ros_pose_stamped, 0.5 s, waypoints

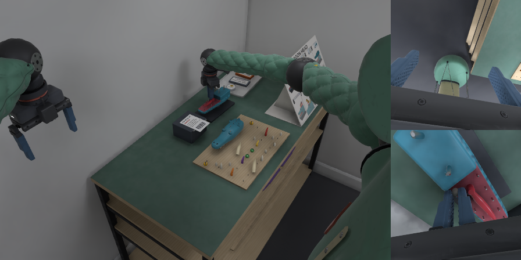R 909 -749 79, -1 0 -100, -86 51 1, 9. L 784 114 498, 0 0 -100, 0 -100 0, 110. Base. Camera 153 374 1007, 46 -61 -65, -81 -58 -4
right_pose: {position: {x: 0.9091, y: -0.7492, z: 0.0793}, orientation: {x: 0.495, y: -0.869, z: 0.000, w: 0.005}}
right_gripper: {position: 0.0088}
left_pose: {position: {x: 0.7842, y: 0.1144, z: 0.4977}, orientation: {x: -1.000, y: 0.000, z: 0.002, w: 0.002}}
left_gripper: {position: 0.1100}
base: {forward: 0.0000, left: 0.0000, turn_left: 0.000}

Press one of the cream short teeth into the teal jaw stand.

right_pose: {position: {x: 0.9094, y: -0.7500, z: 0.0797}, orientation: {x: 0.495, y: -0.869, z: -0.001, w: 0.005}}
right_gripper: {position: 0.0238}
left_pose: {position: {x: 0.7838, y: 0.1148, z: 0.4982}, orientation: {x: -1.000, y: 0.000, z: 0.001, w: 0.001}}
base: {forward: -0.0001, left: -0.0001, turn_left: -0.001}
